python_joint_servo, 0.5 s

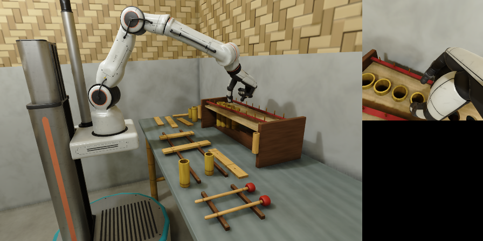R joints 22 24 93 36 52 -59, 716 -92 216, 0 40 -92, 100 0 1, 32, tips 21 29 177, 21 103 178, 9 62 105, -14 57 93, -30 55 84. Torso joints 418. Base. Camera 111 -1031 434, 28 91 -29, 95 -31 -4
arm.servo_j([0.392, 0.415, 1.620, 0.623, 0.900, -1.031])
arm.gripper.move(0.032)
arm.move_thumb(0.021, 0.029, 0.177)
arm.move_index(0.021, 0.103, 0.178)
arm.move_middle(0.009, 0.062, 0.105)
arm.move_ring(-0.014, 0.057, 0.093)
arm.move_little(-0.030, 0.055, 0.084)
torso.move(0.418)
base.move(0.000, 0.000, 0.000)

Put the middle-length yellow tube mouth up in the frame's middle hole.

arm.servo_j([0.297, 0.344, 1.637, 0.537, 0.951, -1.051])
arm.gripper.move(0.035)
arm.move_thumb(0.021, 0.027, 0.177)
arm.move_index(0.021, 0.105, 0.178)
arm.move_ring(-0.014, 0.057, 0.094)
